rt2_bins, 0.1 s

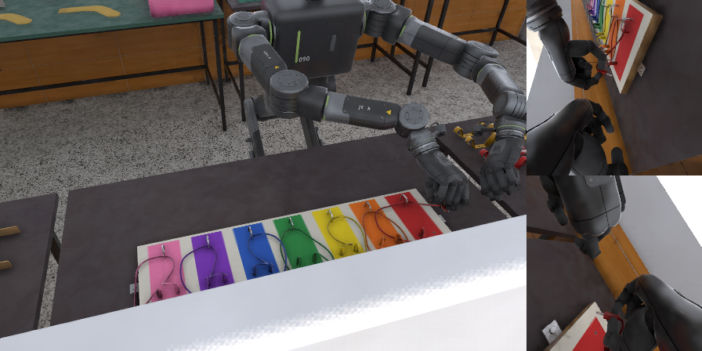R 719 90 77, 40 -15 -90, 87 37 33, 0, tips 18 35 106, 19 55 108, 6 44 64, -10 42 57, -22 41 52. L 732 246 84, 69 15 -71, -21 98 0, 13, tips 18 -27 106, 18 -66 108, 6 -44 74, -10 -40 66, -21 -40 59. Base. Camera 1248 -473 748, -74 19 -65, 26 97 -1

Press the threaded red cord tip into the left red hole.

0 131 128 129 116 124 137 255 128 128 128 128 128 128 128 128 128 128 128 128 128 128 128 128 128 128 128 128 128 222 128 128 128 128 128 128 128 128 128 128 128 128 128 128 128 128 128 128
